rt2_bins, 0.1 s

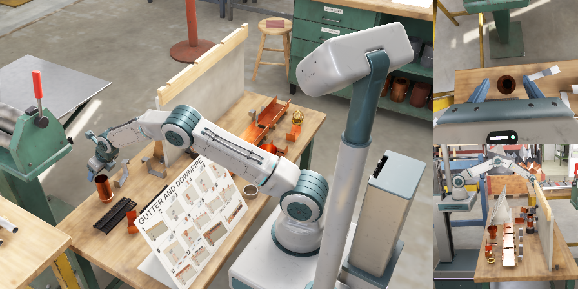R 828 97 151, 50 3 -87, 4 -100 -1, 74. Base. Camera -221 768 1211, 46 -62 -64, -82 -57 -4

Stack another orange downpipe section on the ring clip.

0 128 128 123 126 128 128 84 128 128 128
